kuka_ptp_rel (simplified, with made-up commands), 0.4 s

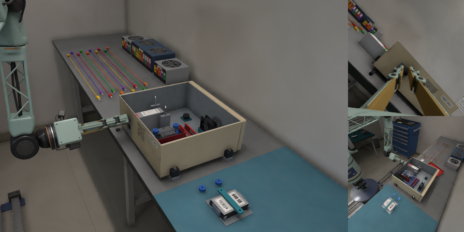R joints -65 69 124 -114 96 -27, 603 506 900, 100 0 0, 0 -77 64, 19. Torso joints 149. Base. Camera 283 -414 1512, 44 73 -52, 87 -49 5

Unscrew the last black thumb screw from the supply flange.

PTP_REL {A1 0.22, A2 -0.20, A3 0.71, A4 -0.13, A5 0.15, A6 35.08}
